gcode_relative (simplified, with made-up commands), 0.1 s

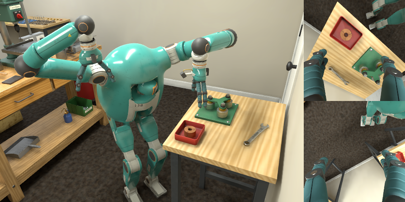R 280 -300 1161, 0 0 -100, 0 100 0, 126, tips 0 -75 146, 12 74 147, -12 74 147. L 451 109 1039, -1 1 -100, -91 41 1, 126, tips 0 75 146, 12 -74 147, -12 -74 146. Base. Camera 1196 -555 1591, -75 43 -50, 52 85 -5

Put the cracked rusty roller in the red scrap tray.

M2
